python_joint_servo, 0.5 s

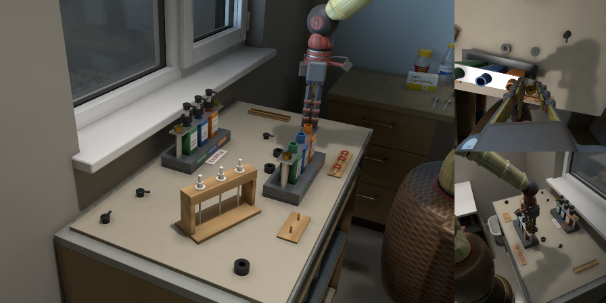R joints -14 -3 27 109 0 47 -23, 467 112 158, 0 0 -100, 61 -79 0, 28. Torso joints 167. Base. Camera -242 1075 655, 66 -59 -47, -66 -75 3
arm.servo_j([-0.249, -0.057, 0.478, 1.901, 0.002, 0.816, -0.406])
arm.gripper.move(0.028)
torso.move(0.167)
base.move(0.000, 0.000, 0.000)

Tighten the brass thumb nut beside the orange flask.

arm.servo_j([-0.250, -0.059, 0.478, 1.902, 0.001, 0.817, -0.581])
arm.gripper.move(0.014)
